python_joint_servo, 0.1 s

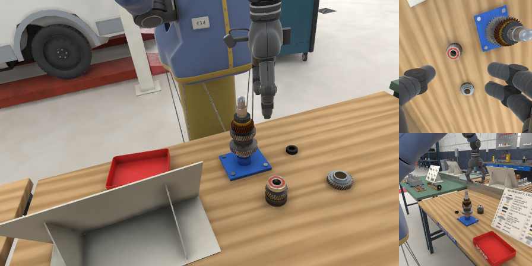R joints 131 20 -120 106 -66 32 13, 723 -38 305, 2 0 -100, -94 34 -2, 72, tips 0 -55 177, 15 39 168, -15 39 169. Torso joints 610. Base. Camera 1253 -279 631, -81 11 -58, 23 96 -13
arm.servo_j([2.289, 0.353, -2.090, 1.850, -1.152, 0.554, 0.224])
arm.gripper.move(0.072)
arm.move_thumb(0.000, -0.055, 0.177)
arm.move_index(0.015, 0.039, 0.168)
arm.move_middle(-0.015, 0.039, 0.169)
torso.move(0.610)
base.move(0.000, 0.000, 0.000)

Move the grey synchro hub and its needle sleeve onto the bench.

arm.servo_j([2.331, 0.390, -2.073, 1.956, -1.142, 0.568, 0.171])
arm.gripper.move(0.060)
arm.move_thumb(0.000, -0.044, 0.171)
arm.move_index(0.015, 0.036, 0.161)
arm.move_middle(-0.015, 0.035, 0.162)
